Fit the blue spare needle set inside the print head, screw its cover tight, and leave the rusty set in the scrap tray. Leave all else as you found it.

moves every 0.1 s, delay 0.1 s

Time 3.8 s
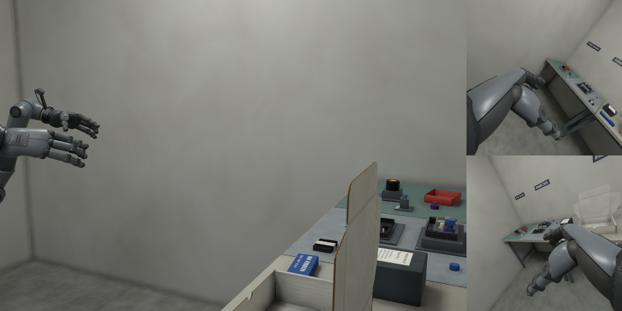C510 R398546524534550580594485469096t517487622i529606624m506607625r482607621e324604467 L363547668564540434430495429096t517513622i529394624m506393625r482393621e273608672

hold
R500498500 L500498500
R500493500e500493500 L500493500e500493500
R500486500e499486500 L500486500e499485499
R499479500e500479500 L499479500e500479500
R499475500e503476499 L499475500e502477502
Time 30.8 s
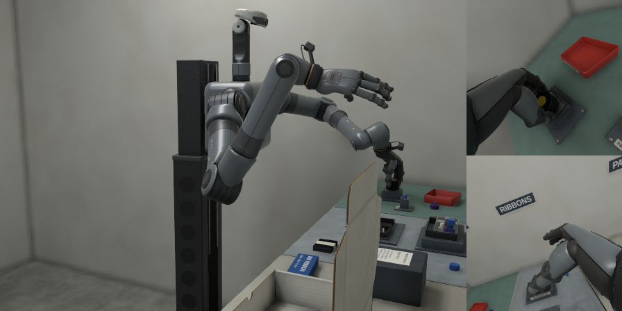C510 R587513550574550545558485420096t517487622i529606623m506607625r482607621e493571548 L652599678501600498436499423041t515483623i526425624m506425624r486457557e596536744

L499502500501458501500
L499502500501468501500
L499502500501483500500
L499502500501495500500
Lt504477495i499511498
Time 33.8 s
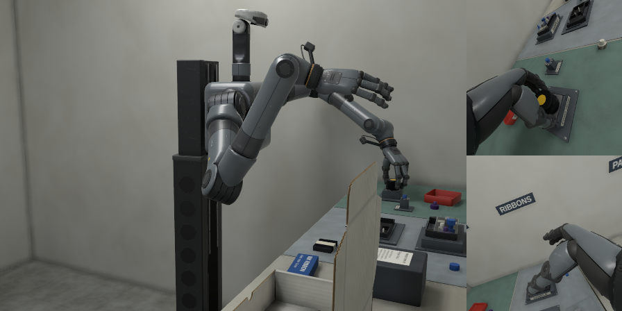C510 R587513550574550545558485420096t517487622i529606623m506607625r482607621e494571548 L652599678501600501473500596057t516490624i527417625m506416624r487460566e588510756

L499500499500541501500e518518480
L499500500500546501500
L500499499500550500500
L500500500500551500500e522516460
L500501500501551501500
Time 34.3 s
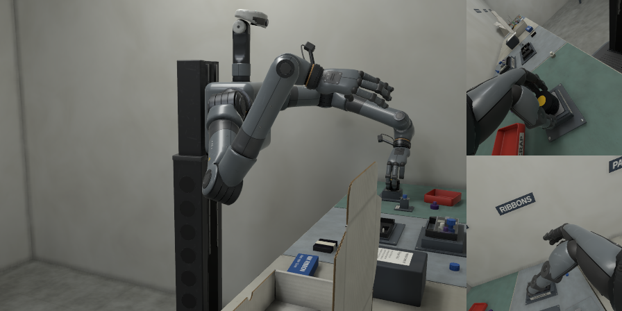C510 R587513550574550545558485420096t517487622i529606623m506607625r482607621e494571548 L651599678501600499554501584057t516490624i527417625m506416624r487460566e597521744

L500500500501551501500
L500500500501551500500e514509455
L500500501501552499500
L500500501502551499500
L501499500502550499500e504500475
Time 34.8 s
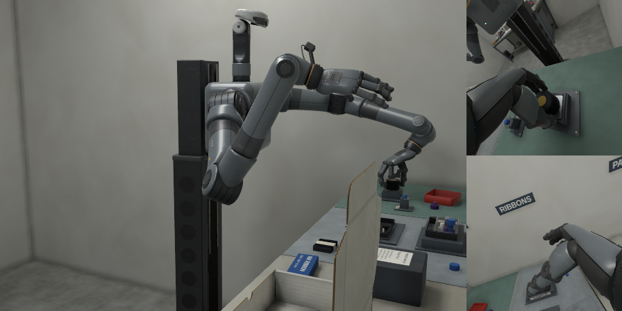C510 R587513550574550545558486420096t517487622i529606623m506607625r482607621e494571548 L651599677500600498600501504057t516490624i527417625m506416624r487460566e606527722

L501499500501548500500
L500499500501543500500e501493492
L500500500501531499500
L500500500501515499500
hold
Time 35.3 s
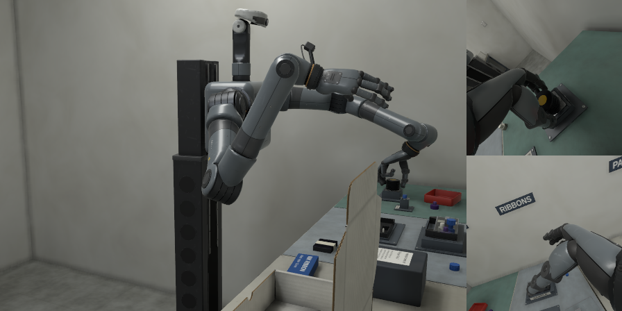C510 R587513550574550545558485420096t517487622i529606623m506607625r482607621e493571548 L651599677499600499577500436057t516490624i527417625m506416624r487460566e607525715

hold
hold
L500499500500499500500t500494500i499506500m500505500
L500498501t500489500i499511500m500511500
L501498501500498500500t501493500i500503500m500503500
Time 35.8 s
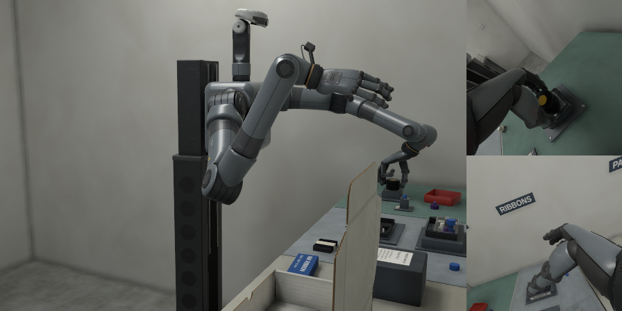C510 R587513550574550545558485420096t517487622i529606623m506607625r482607621e493571548 L651599677499600500576500436052t516488624i527419625m506419624r487460566e607525715

Lt501500500i500501500m500501500
L500499500500498500500t501501500i500501500m500501500
L500500500t501489499i499508499m500507499r500500499
L500501501500493500500t501478496i499513498m500512497r500500497
L500502500500483500500t502471493i499515497m500514496
